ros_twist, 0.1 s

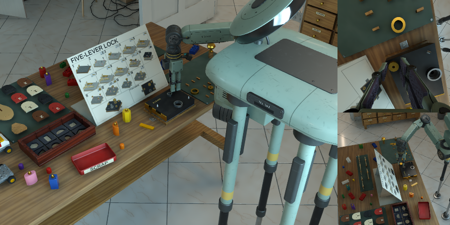R 612 -87 868, 0 0 -100, -93 36 0, 31. Base. Camera -488 1015 1960, 56 -54 -63, -70 -71 0

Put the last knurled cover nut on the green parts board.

twist: {linear: {x: 0.000, y: 0.000, z: 0.000}, angular: {x: 0.01, y: 0.00, z: 0.03}}
gripper: {position: 0.014}
cmd_vel: {linear: {x: 0.000, y: 0.000}, angular: {z: 0.00}}
